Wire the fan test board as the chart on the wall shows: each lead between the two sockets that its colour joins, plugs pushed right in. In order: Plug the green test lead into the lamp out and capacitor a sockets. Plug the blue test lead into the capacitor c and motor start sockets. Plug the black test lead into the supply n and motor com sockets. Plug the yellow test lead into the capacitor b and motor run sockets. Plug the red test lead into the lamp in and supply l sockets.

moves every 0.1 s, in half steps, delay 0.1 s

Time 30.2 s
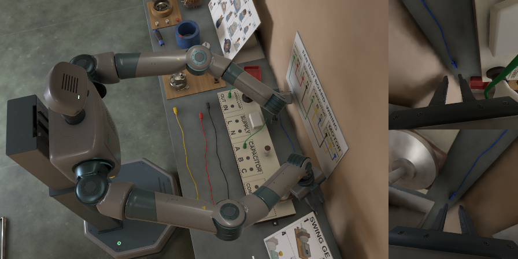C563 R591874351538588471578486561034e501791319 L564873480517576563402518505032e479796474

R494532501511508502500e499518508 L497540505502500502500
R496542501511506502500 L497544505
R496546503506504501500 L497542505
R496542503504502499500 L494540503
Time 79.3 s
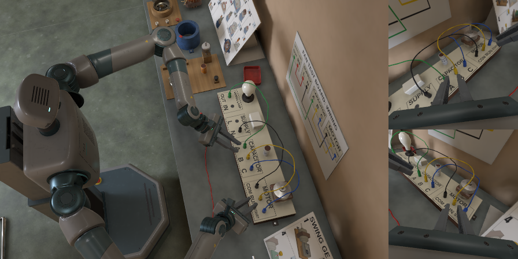C563 R525864353553569549573492432026e445794251 L515864413567570477458510410026e443801508

R462492482462482515500 L467492542531522527500
R462492482462482515500 L467492542533522527500
R460492483462482515500 L465490543533522527500
R460490483462482515500 L461492543531522527500
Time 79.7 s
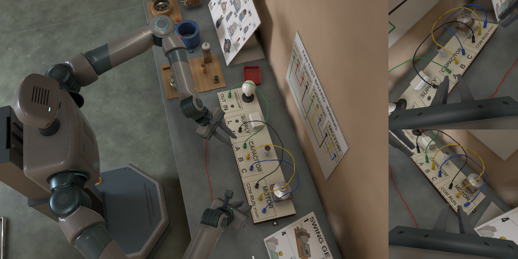C563 R519863349542583537581484443027e448787253 L510863420553583484444520419027e443787508

R460492483462482515500 L460494548531522527500
R462494480462482515500 L458498552531522527500
R462496482462482515500 L457498554533522527500e503446485
R464496482460482515500e541466546 L453500555533522527500
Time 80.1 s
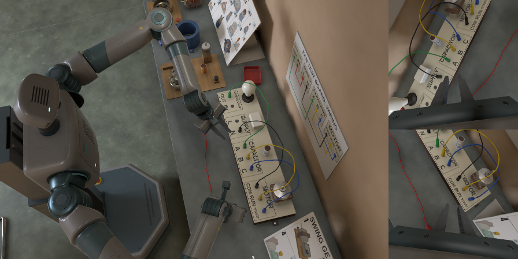C563 R513862346531593521588481457027e453782258 L503863428538592494431524432027e443777507

R462498482460482515500e541462550 L453498555533522527500
R462498482462482515500 L451500557533522527500
R462498480462484515500 L452500559533522527500
R464498482462484515500 L452498561531522525500
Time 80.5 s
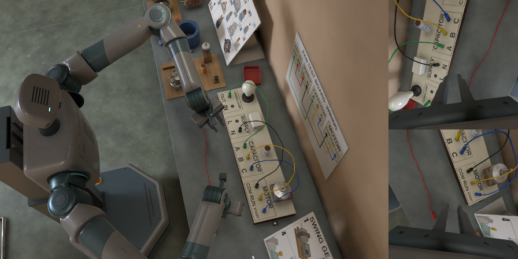C563 R507862343521598503594480471027e459776265 L495863438524597509419525447027e444771505

R464500480462482515500 L452498559531522525500
R464504482462482515500 L454496561533522525500
R462508482462482515500 L454496559533522527500
R462516482462484515500 L456498559533522527500
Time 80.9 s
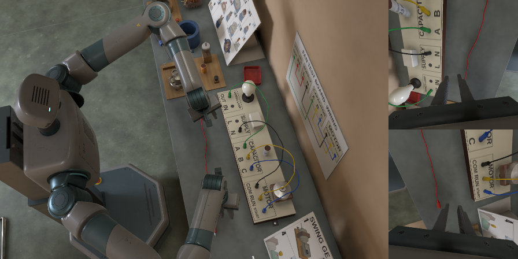C563 R501864339513598482598484485027e465773274 L488863448512596524409521463027e444767503

R464522482462482513500 L457502556533520527500e513488471
R464528480462482513500 L460510552533520525500e518494464
R464528482462482513500 L463522545533522525500
R464528482462484515500 L468536538531522525500
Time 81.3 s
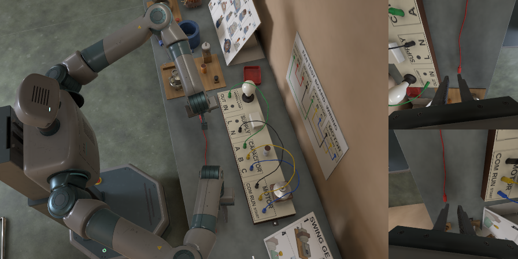C563 R495868336508592462600490499027e471773285 L481865457502591542403512478027e446766498

R467526484464484514500 L473544531530520523500
R471524485470486511500 L480544526526518520500
R476518488475488508500 L485538519521514517500
R483510493485492505500 L490524512514510510500
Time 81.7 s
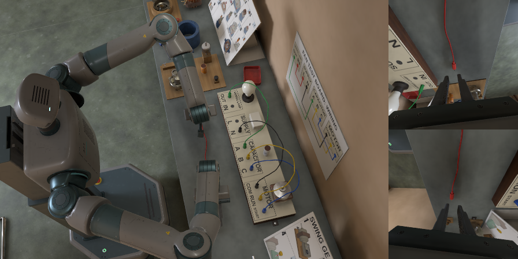C563 R490873333506584446600499508027e476776295 L477872462496583556400502490027e451771490

hold
hold
R496498501
hold
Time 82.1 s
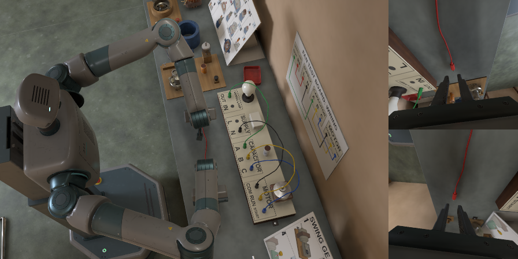C563 R489873333506582443599500510027e477777297 L477874463496581559400500493027e452773489

hold
hold
R498512500500502500496 L498512500500500500496
R498526500 L496526501
R500540500498504500500e509528517 L496540501
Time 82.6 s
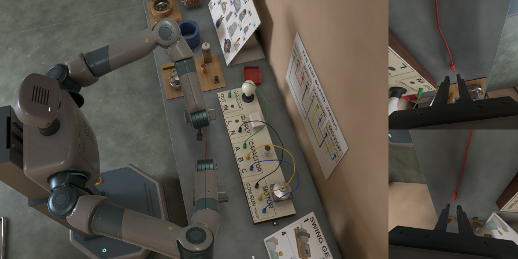C563 R489875333505582443600500510023e477777297 L477875463496581559400500493023e452773489

R500548500e510528521 L498546500
R500546500 L498546500
R496542501500502500500 L496540501
R498528500 L496530501
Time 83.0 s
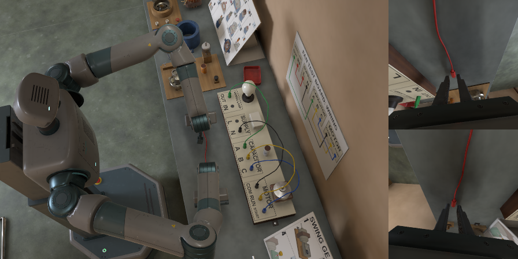C563 R489884333504582442600501508023e479783300 L477884463496581559400500493023e453780487

R498520500 L498518500
R498510500 L498510500
hold
hold
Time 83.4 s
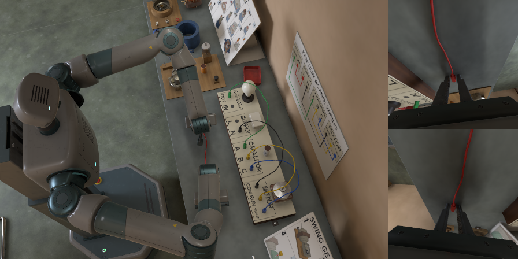C563 R489886333504582443600500507023e479785301 L477886463496581559400500493023e453781487

R498500500500500500477 L498502500498500500478
hold
hold
L498502502500500500500
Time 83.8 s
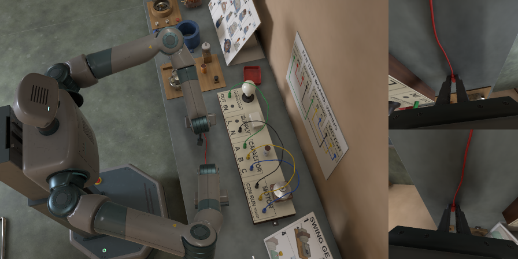C563 R489886333504582442600500507014e479785301 L477886463496581558400500493014e453782487

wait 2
R501480506508500501500 L503480504491498497500
R508458511516502499500 L509460505483498495500
R522438519526504499500 L518440509474496492500e468450562
R531432525532506498500 L524434510468492489500
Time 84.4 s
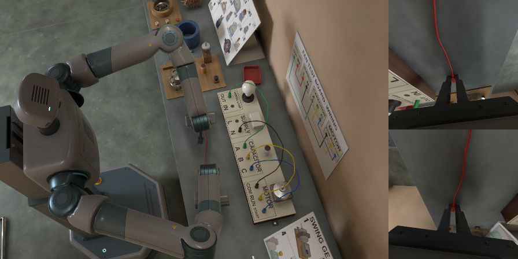C563 R490883334504585447600500507014e477781295 L478883463496584554400501492014e451777493

R548436530538508495500 L537436514463490484500
R561442534542510495500 L548442518460488483500
R569446536543510492500e473482448 L554446521458486481500
R572448538543510492500e474482454 L556448520458486479500
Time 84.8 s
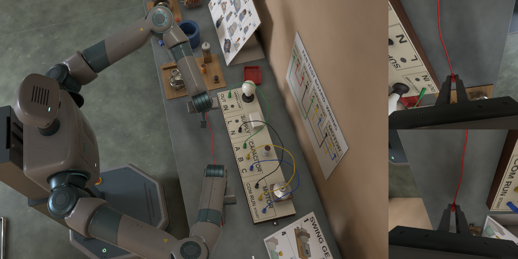C563 R499872339504594467600497501014e471776285 L485872465501594534401507485014e441771509

R571446536543510492500 L558446520457486477500
R571446536543510492500 L556446520457486477500
R572444538543510492500 L556446520458486479500
R570448538541512493500 L556448519460484481500
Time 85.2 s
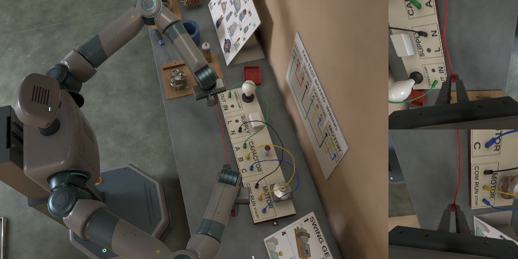C563 R512863345506599492600493494014e467775277 L495863468511599510404514474014e430771523

R564454539542514495500 L551454515460482481500e454514549
R558460541540516495500 L547460512460480483500
R548466542540518497500 L540466507461476485500
R540472544538520497500 L535472504461472489500
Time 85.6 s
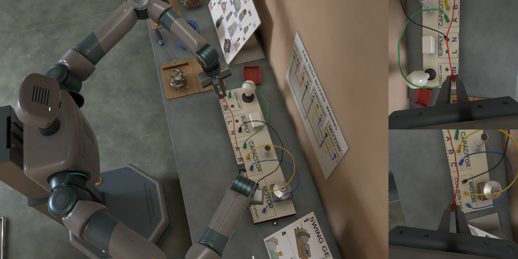C563 R523855352510598515598493484014e465777274 L504856471521597488410515460014e423773531

R534476545538522499500 L531476501462470491500
R531480547538524499500e497518492 L530480499464470492500
R530480545537524502500e499520496 L528480499464470492500
R530480545537524502500e499522496 L528480499464470492500
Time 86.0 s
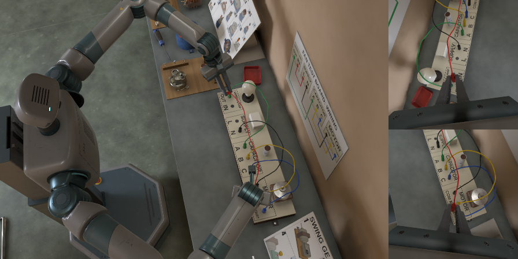C563 R529852360513593535595498470014e464780272 L510852471530591472419509442014e418778536

R527480550537524502500 L527480501464470492500
R522482557535524500500 L526482499466470494500
R515484571529522501500 L522484500471470495500
R505488586524520500500 L518486499477472496500
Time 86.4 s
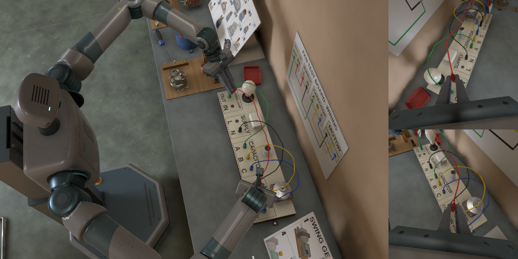C563 R534849368519584551590506457014e464784272 L515849471539583460431498428014e414782539

R493492607518518499500e530506545 L512492498483476497500
R483494623514516500500e537494560 L506494499487478496500
R477494634510516500500 L504498497489478498500
R474496639508516501500 L502500500492478499500
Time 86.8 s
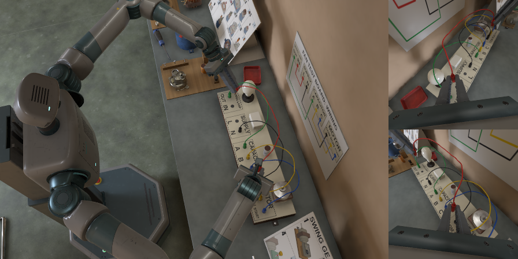C563 R534848387524578558585512448014e470783280 L517848471547578458442491419014e412783541

R474496639508516499500 L504498497494480499500e504492497
R474498639508516499500 L502496498494480499500
R473498637508516499500e541500606 L501496496494480499500
R471500637508514499500e538508611 L500500498496480499500
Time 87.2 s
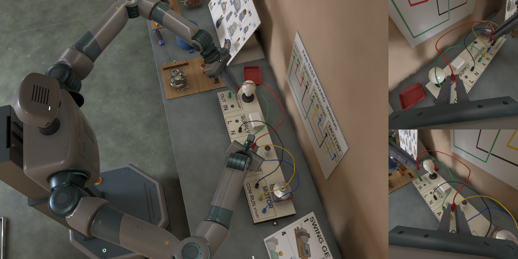C563 R530848411530576558580514441014e477782297 L518848470552576461453488413014e411782541

R471508635509514494500e531514608 L500508498497480494500
R470518629508514488500e527534609 L498518498498480490500e500510500
R466534618509512482500 L491534497501482484500
R464542606508512476500 L489542494504486477500
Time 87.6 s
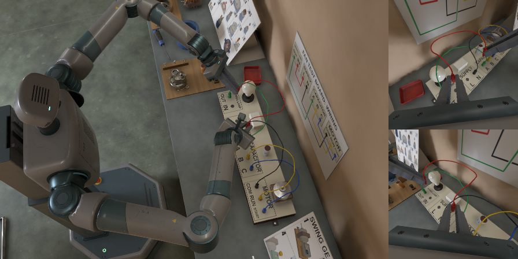C563 R526850434537572558575514435014e482787315 L518850471559573467463488408014e410783542

R464554584509510472500 L481556493505490473500
R464560563509506470500 L480560491507492470500
R470556536507504472500 L478556492505494473500
R475548517506502477500e489580518 L480546491504496477500
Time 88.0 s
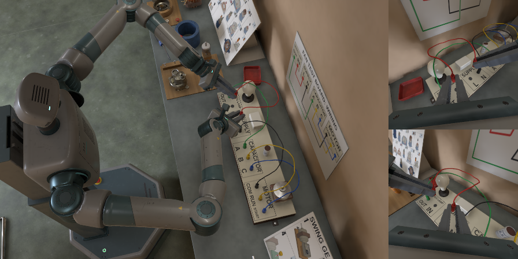C563 R520860449550563559573505432014e483803326 L515860470571565473468496405014e406797544

R484530503 L487528494
L493512497503500491500
hold
hold
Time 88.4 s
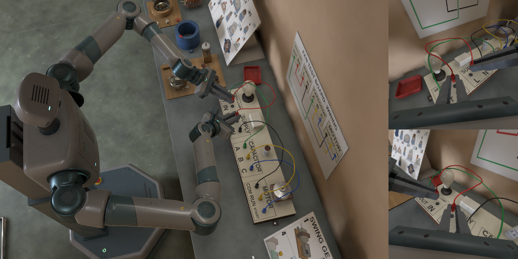C563 R517865450556557560573500432014e482809326 L514865469577559475469500405014e403804544

hold
hold
hold
L497498496
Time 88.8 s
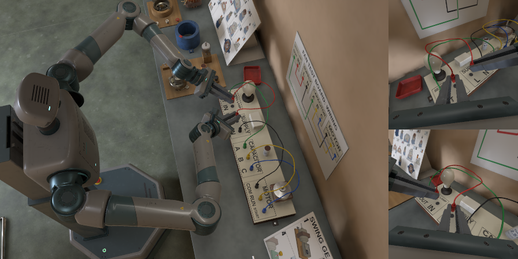C563 R517865450556558560573500432014e482809326 L514865469577559475469500405014e403804544

R499498496
R499500494 L499498494
hold
L499498496
hold
L498498498
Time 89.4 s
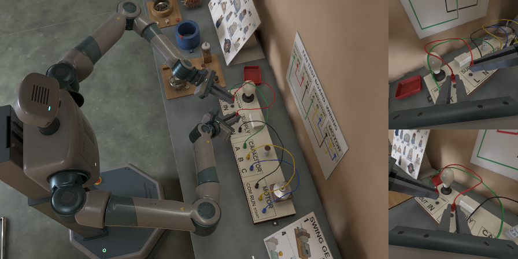C563 R517866450556558560573500432014e482810326 L514865469577559475469500405014e403804544

hold
R500502498 L498504498
R500514498500500498500 L497516496
R498524500 L497524496
R498524500 L497524496
R498520498 L498518498
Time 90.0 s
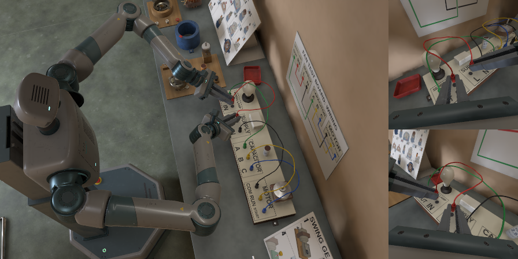C563 R518868450556557560573500432014e481812326 L513868469577559475469500405014e403807544

R498516498 L498516498
R498512498 L498512498
R498512498 L498512498
R498512498 L498510498
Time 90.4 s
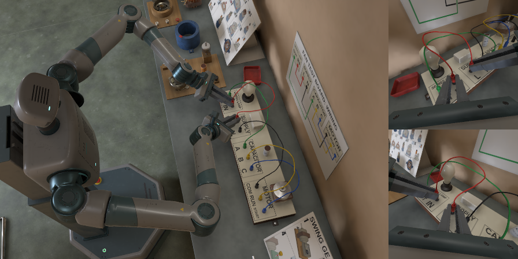C563 R517871450556557560573500432014e481814326 L513871469577559475469500405014e403809543

hold
R500508498
L500506498
Le509494496
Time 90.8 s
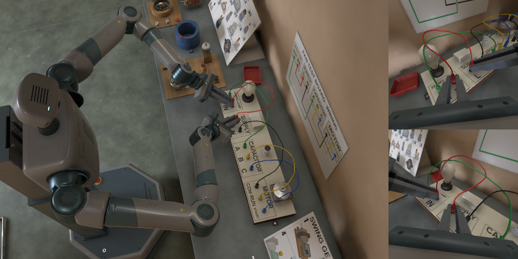C563 R517872450557557560573500432014e480816326 L513872469577558475469500405014e403809543

hold
hold
R500500498500500500500 L498500498500500500500
hold
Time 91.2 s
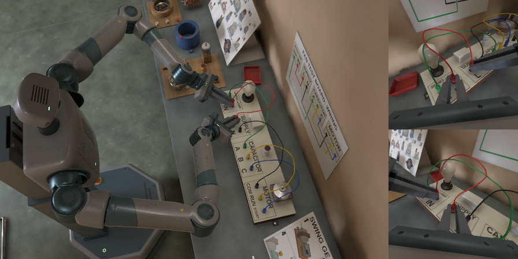C563 R517873450556557560573500432014e480816326 L513873469577558475469500405014e403809543

hold
R500508498 L498508498
R500516498e499506504 L498516498
R500522498 L498524498
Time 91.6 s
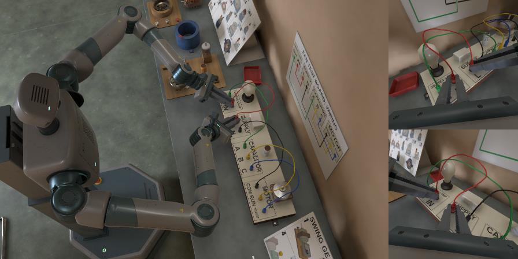C563 R517873450556557560573500432014e480816326 L513873469577558474469500405014e403809543

R500528498 L500528498
R500528500 L500528498
R500524500 L500524498
R500506498 L498508498
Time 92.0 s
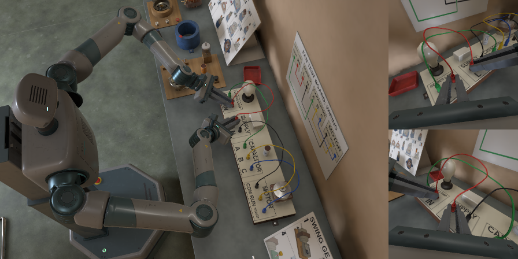C563 R517874450557555561573499432014e480818326 L513874469578557474469500405014e403811543

R500496498 L498498498
R500494498 L498496498
hold
hold
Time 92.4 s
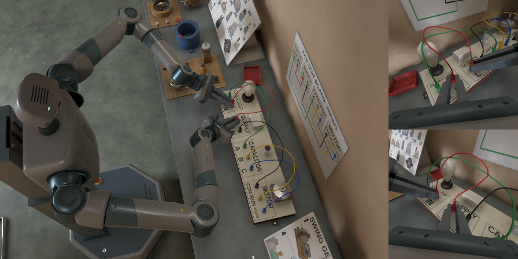C563 R517874450556557560573500432014e480817326 L513874469577558474469500405014e403810543

hold
hold
R500494498500500498510 L498494498500500500510
hold
hold
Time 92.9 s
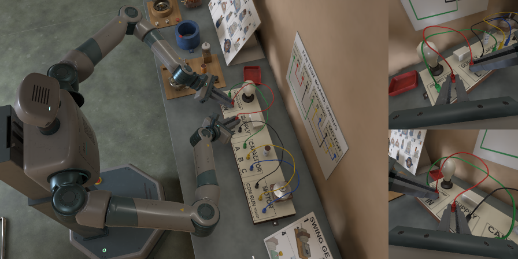C563 R518874450556557560573500432024e480816326 L513874469577558474469500405024e403810543

L497498496
R495498497 L498498498
R490486488 L486484500
R480468477 L473468507
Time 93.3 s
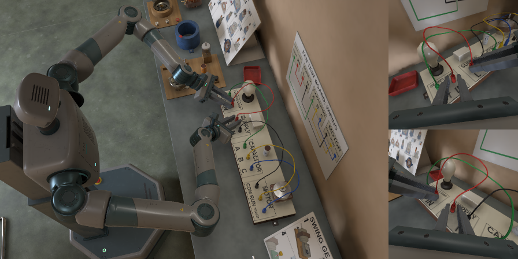C563 R517874450556557560573499432024e480816326 L513874469577558474469500405024e403809544

R469448465e505470469 L455446512
R458434457500500500512e505460460 L444432516500500500512
R452422448e506448452 L434420518
R449414444500500502532e503444451 L430414520500500500524
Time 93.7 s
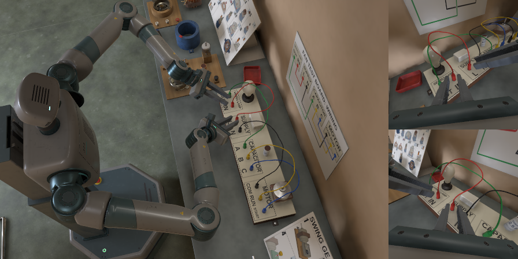C563 R512865444557557560573499432036e481810319 L506865471577558474469500405036e395803549

R449412444e501444451 L430412518
R452414448e500446453 L434414518
R460426456500500500500e500450464 L446426514
R470442467 L459442511
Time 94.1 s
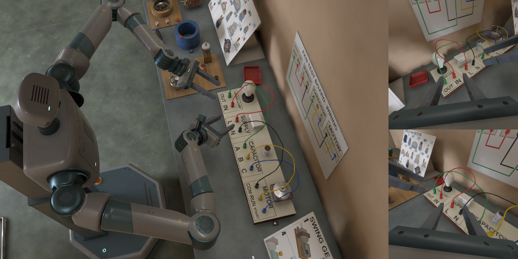C563 R504850435556557560573500432060e481800311 L494850475577558475469500405060e383795554

R482466479 L474464505
R492482489
hold
hold
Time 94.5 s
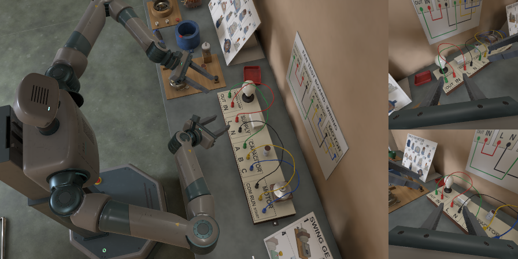C563 R501845432556557560573500432060e481797309 L490844477577558474469500405060e380792555

hold
hold
hold
R498498498
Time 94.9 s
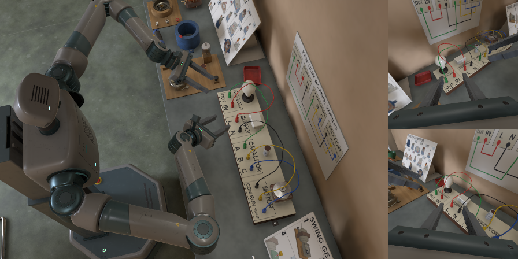C563 R501845432556557560573500432060e481797309 L490844477577558474469500405060e380792555

hold
hold
hold
hold
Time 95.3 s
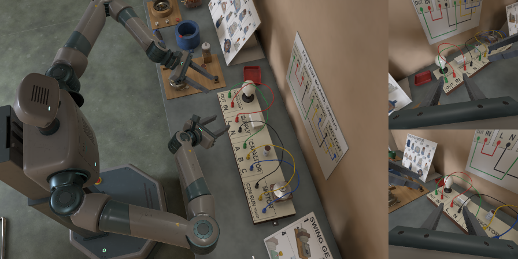C563 R501845432556557560573500432060e481797309 L490844477577558474469500405060e380792555

done
